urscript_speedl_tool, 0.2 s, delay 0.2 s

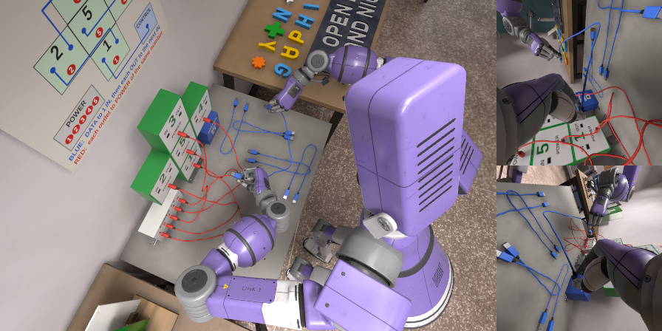R 82 934 582, -58 80 15, -34 -7 -94, 2, tips 14 35 124, 15 59 126, 7 45 62, -10 44 55. L -30 949 315, -78 55 29, -35 0 -94, 0, tips 13 -40 125, 15 -64 126, 6 -45 63, -10 -43 56. Base. Camera 1094, -1 93 36, 100 1 0

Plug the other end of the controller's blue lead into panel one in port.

speedl(in_tool([0.015, 0.177, 0.110, 0.03, 0.01, 0.08]), a=5) # right
rq_move(255) # right
set_thumb([0.001, 0.011, -0.013]) # right
set_index([0.000, -0.015, -0.012]) # right
set_middle([0.000, 0.000, 0.000]) # right
set_ring([0.000, 0.000, 0.000]) # right
speedl(in_tool([-0.031, 0.059, -0.006, 0.06, 0.06, 0.00]), a=5) # left
rq_move(255) # left
set_thumb([0.000, 0.000, 0.000]) # left
set_index([0.000, 0.000, 0.000]) # left
set_middle([0.000, 0.000, 0.000]) # left
set_ring([0.000, 0.000, 0.000]) # left
set_base([0.000, 0.000, 0.00])
